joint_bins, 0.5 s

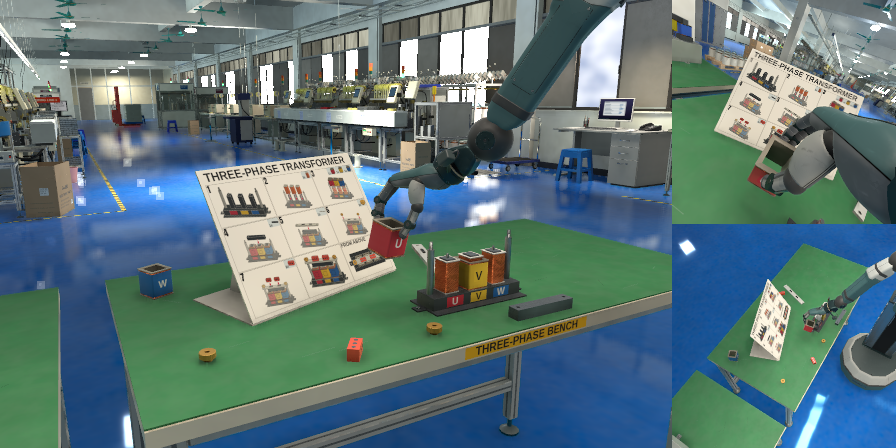R joints 54 42 106 -20 27, 462 -506 184, 40 -9 -91, 24 -95 20, 49, tips 15 12 124, 21 76 125, 4 76 125. Torso joints 716. Base. Camera 984 339 416, -42 -88 -23, -90 44 -1

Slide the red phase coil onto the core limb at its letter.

127 128 128 128 128 92 128 128 128 128 128 128 128 128 128 128 163 126 108
